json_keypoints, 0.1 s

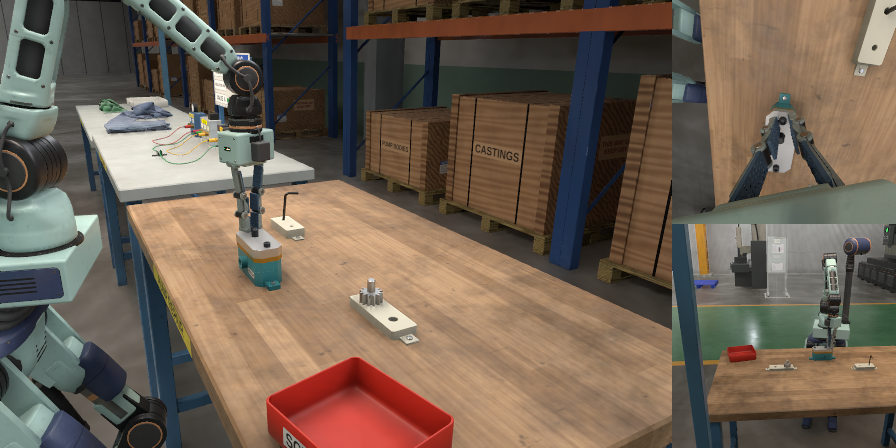R 418 30 100, 0 0 -100, 79 62 0, 18. Base. Camera 373 -1008 431, 20 93 -31, 98 -21 0
{"arm": {"points": [418.4, 30.4, 220.3, 403.0, 18.4, 100.4, 433.0, 41.8, 100.2]}, "base": [0.0, 0.0, 0.000]}

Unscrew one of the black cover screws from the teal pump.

{"arm": {"points": [416.7, 31.7, 220.3, 394.0, 27.1, 100.4, 439.5, 34.2, 100.3]}, "base": [0.0, -0.1, 0.000]}
